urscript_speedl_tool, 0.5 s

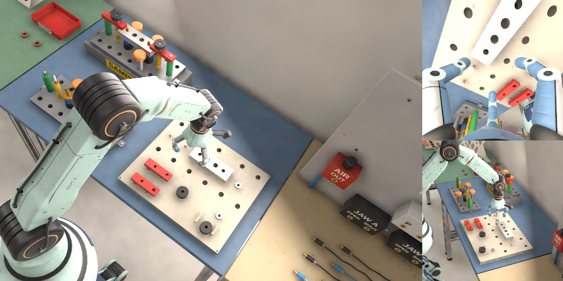R 111 1067 575, -1 100 0, -49 -1 -87, 88, tips 0 -52 147, 45 26 147, -45 26 146. Base. Camera 1149, 14 86 50, 99 -16 0

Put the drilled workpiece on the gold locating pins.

speedl(in_tool([0.081, -0.024, 0.062, 0.00, 0.01, 0.17]), a=5)
rq_move(96)
set_thumb([0.000, 0.000, 0.000])
set_index([0.000, 0.000, 0.000])
set_middle([0.000, 0.000, 0.000])
set_base([0.000, 0.000, 0.000])
